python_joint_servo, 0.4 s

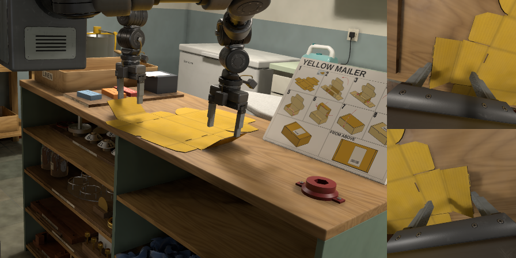R joints 98 22 -124 89 -57 9 -35, 559 -203 62, -1 5 -100, 20 -98 -5, 91. L joints 97 29 -121 111 -59 -3 1, 473 212 62, 0 -5 -100, 21 -98 5, 92. Torso joints 804. Base. Camera -338 -1216 454, 59 76 -29, 80 -59 8
right.servo_j([1.704, 0.386, -2.161, 1.552, -0.987, 0.163, -0.602])
right.gripper.move(0.091)
left.servo_j([1.699, 0.514, -2.111, 1.933, -1.037, -0.053, 0.009])
left.gripper.move(0.092)
torso.move(0.804)
base.move(0.000, 0.000, 0.000)

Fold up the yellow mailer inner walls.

right.servo_j([1.693, 0.419, -2.179, 1.525, -0.969, 0.172, -0.661])
right.gripper.move(0.090)
left.servo_j([1.699, 0.570, -2.148, 1.955, -1.002, -0.081, -0.037])
left.gripper.move(0.090)
torso.move(0.801)
